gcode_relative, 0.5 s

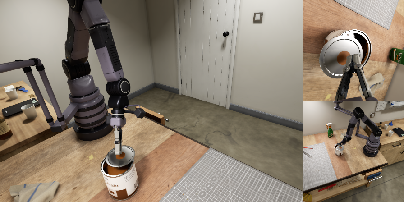R 217 -348 1023, -9 -49 -87, -15 -85 50, 0. Camera 373 -790 1418, -6 88 -46, 99 1 -11

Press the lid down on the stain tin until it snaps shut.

G91 G1 X0.5 Y4.2 Z-15.9 A0.5 B0.2 C0.0 S0.0
